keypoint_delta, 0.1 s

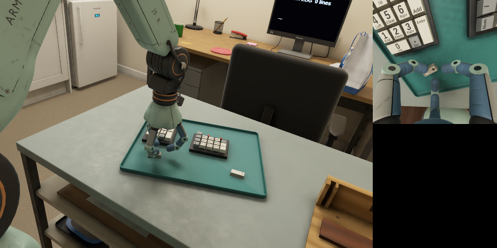R -17 444 608, 1 100 0, 57 -1 -82, 30, tips 0 -23 132, 19 11 132, -20 12 133. Base. Camera 468, 6 50 86, 99 -12 0

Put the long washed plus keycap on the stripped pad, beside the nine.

R496503499501499495496500503t500500500i500500500m500501500 B500500500
